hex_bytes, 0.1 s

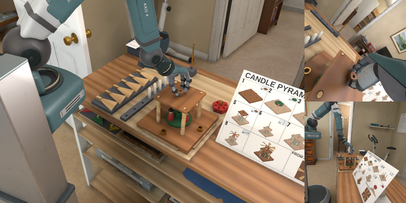R 104 663 882, 17 98 -9, 76 -7 65, 19, tips 15 29 124, 24 64 125, 6 63 125. Base. Camera 843, 0 63 78, 100 1 0

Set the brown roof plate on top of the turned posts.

804800807800800800F407F377682580684680F80082A816800800800
